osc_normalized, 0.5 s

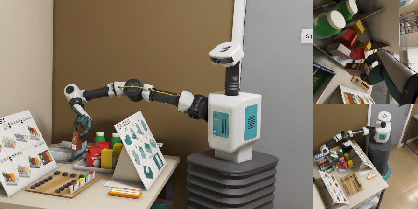R 452 -570 1018, 50 16 -85, -45 89 -9, 23, tips 15 28 124, 23 66 125, 6 66 125, -10 43 56, -22 42 51. Base. Camera 1615 1119 1470, -70 -70 -14, -71 70 5

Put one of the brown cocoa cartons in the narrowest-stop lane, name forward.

[0.005, -0.265, 0.054, 0.041, 0.013, -0.585, 0.83, 0.000, 0.000, 0.000, 0.000, 0.000, 0.000, 0.000, 0.000, 0.000, 0.000, 0.000, 0.000, 0.000, 0.000, 0.000, 0.000, 0.000, 0.000]
